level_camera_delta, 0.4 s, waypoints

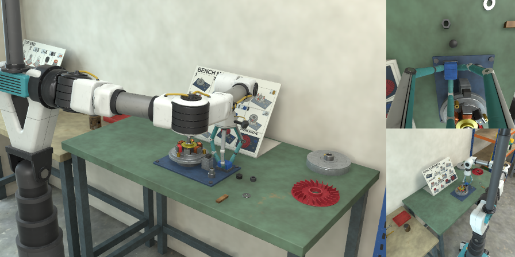R 119 757 1522, 0 100 0, -95 0 -32, 35, tips 0 -24 199, 21 12 199, -20 11 199. Base. Camera 791, 0 38 92, 100 -1 0

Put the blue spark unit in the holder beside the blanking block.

R500501500500500500507t500496500i503502500m498502500 B500500500
